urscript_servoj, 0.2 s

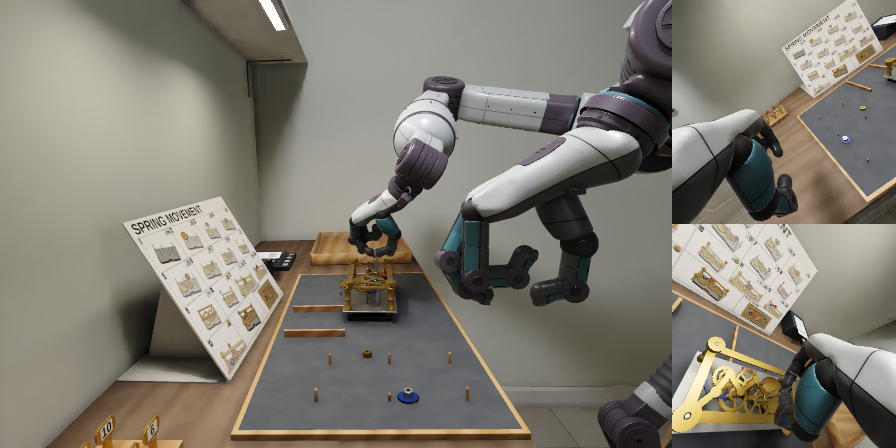R joints 133 24 -117 105 -115 94 -74, 730 -90 126, -11 -29 -95, 88 -48 5, 0, tips 24 42 134, 27 68 136, 9 55 79. L joints 143 88 -113 118 75 -59 29, 637 473 210, 0 0 -100, -100 9 0, 18, tips 24 -31 133, 26 -85 135, 9 -54 93. Torso joints 431. Base. Camera 793 851 357, 3 -99 -16, -100 -2 -3
servoj([2.3139, 0.4145, -2.0465, 1.8393, -2.0120, 1.6486, -1.2965]) # right
rq_move(255) # right
set_thumb([0.024, 0.042, 0.134]) # right
set_index([0.027, 0.068, 0.136]) # right
set_middle([0.009, 0.055, 0.079]) # right
servoj([2.4930, 1.5430, -1.9666, 2.0585, 1.3047, -1.0214, 0.5000]) # left
rq_move(217) # left
set_thumb([0.024, -0.031, 0.133]) # left
set_index([0.026, -0.085, 0.135]) # left
set_middle([0.009, -0.054, 0.093]) # left
set_torso([0.431])
set_base([0.000, 0.000, 0.0000])

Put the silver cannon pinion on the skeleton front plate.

servoj([2.3108, 0.4122, -2.0476, 1.8355, -2.0115, 1.6480, -1.2980]) # right
set_thumb([0.025, 0.051, 0.129]) # right
set_index([0.029, 0.060, 0.131]) # right
set_thumb([0.024, -0.032, 0.133]) # left
set_base([0.000, 0.000, -0.0002])
